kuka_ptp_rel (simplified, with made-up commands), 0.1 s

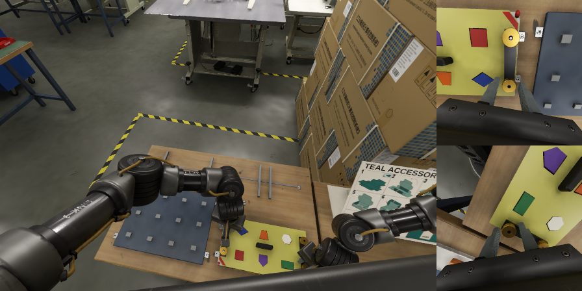R joints 43 55 -114 125 -40 -55 -158, 175 -316 48, 0 0 -100, 88 47 0, 40. L joints 56 -11 -106 75 -72 -30 149, 337 -63 48, 0 0 -100, 46 89 0, 40. Torso joints 935. Base. Head -6 52. Camera 125 -8 816, 62 -6 -78, -10 -100 0

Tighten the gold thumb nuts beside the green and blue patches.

R: GRIP(15.1)
L: GRIP(14.3)
